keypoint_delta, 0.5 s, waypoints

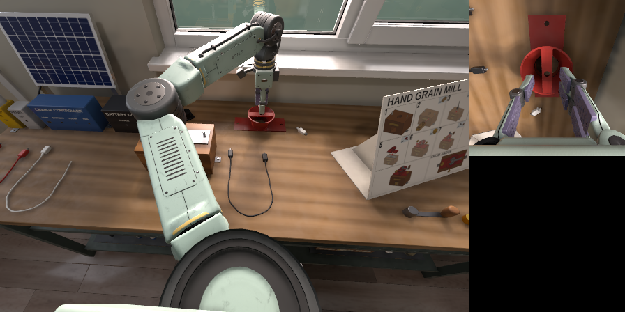R 100 442 580, 6 100 0, 5 0 100, 42. Base. Camera 1341, 0 79 61, 100 0 0

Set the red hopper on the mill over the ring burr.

R510536500485500500485500500 B500500500
